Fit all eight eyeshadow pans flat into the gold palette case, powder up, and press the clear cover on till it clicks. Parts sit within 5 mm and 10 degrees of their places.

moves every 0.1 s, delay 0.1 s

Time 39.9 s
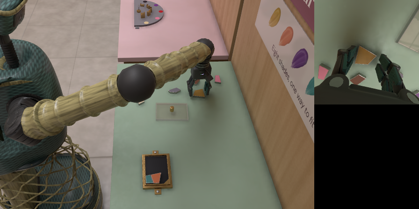C545 R546754533500600500401500488065e482660436

R500506500
R500503500
Re502503498
hold
hold
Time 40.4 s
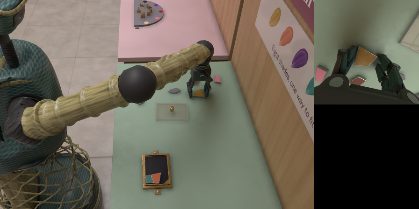C545 R546756533500600500401500488065e483662436

R500500500500500500484
hold
hold
hold
hold
R500500500500500500493
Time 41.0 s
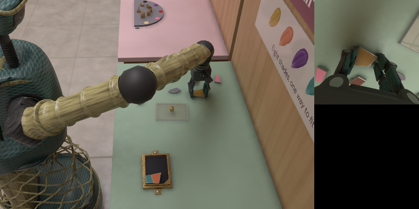C545 R546756533500600500401500488054e483662436

R500500500500500500504
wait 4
R499495501
R499488500500499500500
R498478498500497500500
R496471493500494500500e492492489
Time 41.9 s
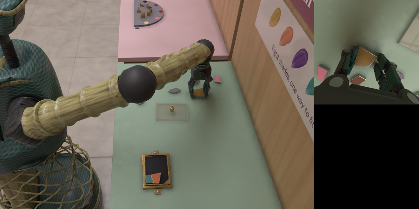C545 R546754533500600500401500487054e482661436

R491469483500486500500e490494477
R486475472500477500500e489498465
R481483460500468501500e488504452
R476493452499461501500e487511443
R474498447499456501500e484516438
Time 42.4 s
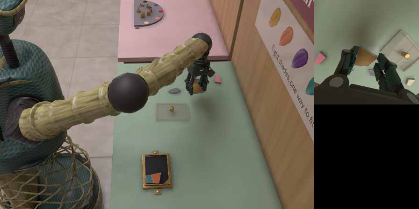C545 R540740520501600501411501454054e477658420

R473500445499454501500e482520438
R472501445499454501500e479524438
R472501445499454501500e477526441
R473501445499454501500e474528444
R473500446499454501500e472530446
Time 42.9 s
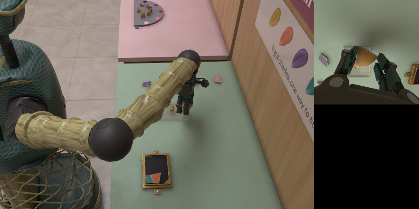C545 R526740490501600501477501403054e466670385

R473501446499455501500e470533449
R473501446499455501500e467534451
R472500445499454501500e465538453
R472500445499454501500e464542456
R473501447499455501500
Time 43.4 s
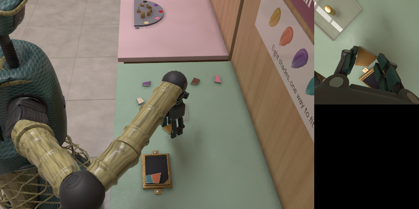C545 R510740456501600501567500426054e444694351

R474501448499456501500
R476505452499459501500
R478509457499464501500
R483514467499472501500
R489516478499481500500
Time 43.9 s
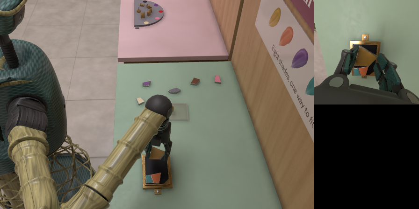C545 R499742431500600501599500487054e428713338

R495514489499489500500
R497509496
hold
hold
hold
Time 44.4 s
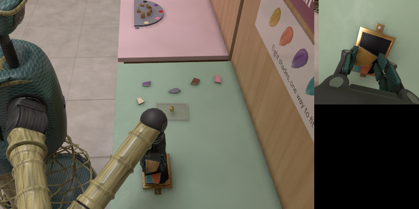C545 R495748425500600500600500505054e422721334

R500500501
hold
R501500501
hold
hold
R499499501
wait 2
R500500501
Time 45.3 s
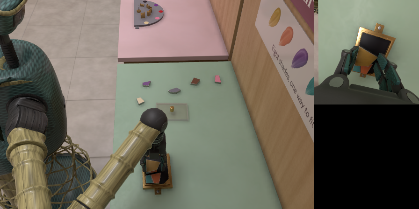C545 R496748425500600500600500505054e423721334

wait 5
R499499500
hold
hold
R500499501
hold
hold
R499501501
R499502501
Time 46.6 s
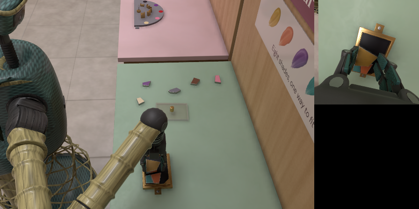C545 R496748425500600500600500505054e423721334

R500504501
R500505501
R499505501
R499503500
R499501499
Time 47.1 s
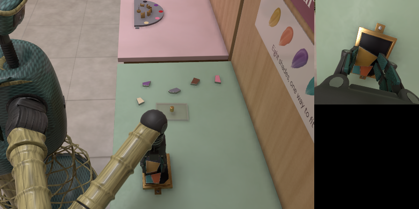C545 R495750425500600500600500505054e422721334

R499501498
hold
R499500500
hold
hold
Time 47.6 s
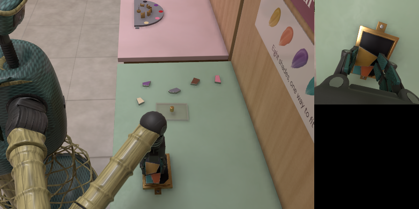C545 R495751424500600500600500505054e421723334

R500499500500499500510
R500499500500499500505
hold
hold
hold
hold
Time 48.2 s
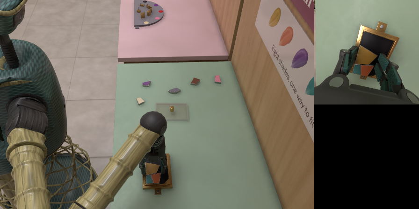C545 R495751424500600500600500506059e421723334

R499495501
R499488501500501500500
R500481503500503500500
R499476507500506500500
R498479516499513500500
